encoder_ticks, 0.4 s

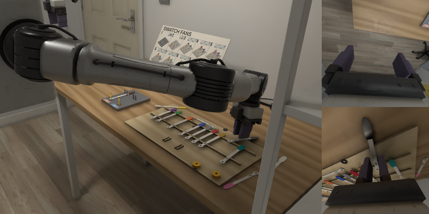R joints 79 50 -96 70 -89 82 -145, 579 -416 41, -14 0 -99, -25 -97 4, 18. L joints 15 107 -5 126 110 -89 32, 332 443 304, 0 0 -100, 0 -100 0, 94. Torso joints 381. Base. Camera -146 -890 538, 56 70 -44, 78 -63 0
2942,2612,961,2846,1032,2978,401,18,2224,3271,1989,3479,3299,1037,2417,94,381,0,0,2048

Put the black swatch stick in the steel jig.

2928,2608,959,2840,1028,2964,401,18,2225,3270,1989,3479,3299,1037,2417,94,381,0,0,2048
